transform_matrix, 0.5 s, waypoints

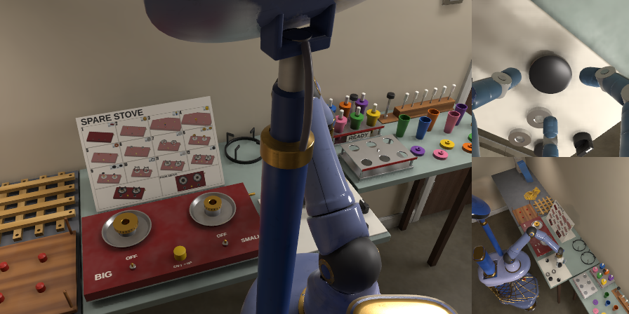R 525 -15 70, -1 0 -100, 41 -91 -1, 69, tips 0 -43 146, 37 21 146, -37 21 146. Base. Camera -416 198 948, 78 2 -63, 2 -100 -1
matrix: 0.912 0.409 -0.006 0.525 0.409 -0.912 0.004 -0.015 -0.004 -0.006 -1.000 0.070; gripper: 0.069; thumb: 0.000 -0.043 0.146; index: 0.037 0.021 0.146; middle: -0.037 0.021 0.146
base: 0.000 0.000 0.000

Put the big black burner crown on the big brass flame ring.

matrix: 0.912 0.409 0.000 0.525 0.409 -0.912 0.008 -0.015 0.004 -0.007 -1.000 0.027; gripper: 0.061; thumb: 0.000 -0.038 0.146; index: 0.033 0.019 0.146; middle: -0.033 0.019 0.146
